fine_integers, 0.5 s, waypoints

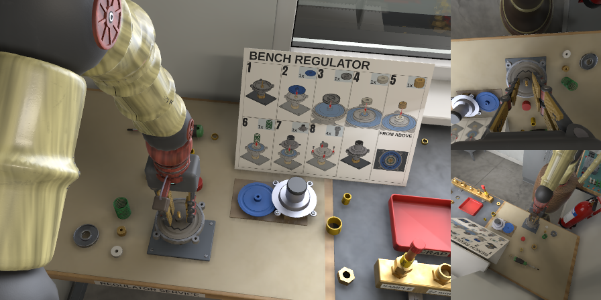R 443 -56 110, 0 0 -100, 6 100 0, 30. Camera -37 -179 950, 61 4 -79, 7 -100 1
44346,-5567,11041,1017,31389,-1,3043

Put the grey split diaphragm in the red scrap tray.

44341,-5524,10672,1025,31353,-6,947
